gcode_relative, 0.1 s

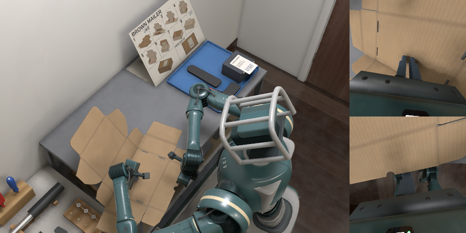R 282 40 6, 15 1 -99, 10 -99 1, 0. L 463 114 18, -3 -48 -88, -9 87 -48, 9. Base. Camera -81 859 1666, 27 -53 -80, -88 -47 2

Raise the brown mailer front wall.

T1 G91 G1 X3.8 Y0.4 Z-0.3
T2 G91 G1 X0.0 Y0.0 Z0.0 A0.0 B0.0 C0.0 S10.9
